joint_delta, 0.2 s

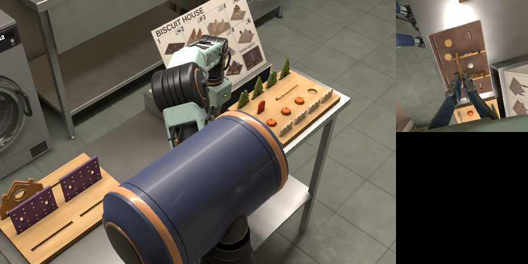R joints 22 42 -34 82 25 63 30, 440 -396 178, 1 -1 -100, 100 -2 1, 7. Torso joints 412. Base. Camera -280 384 1196, 50 -51 -70, -71 -70 0

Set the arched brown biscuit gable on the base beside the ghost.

R492508486503514497491501 B500500500
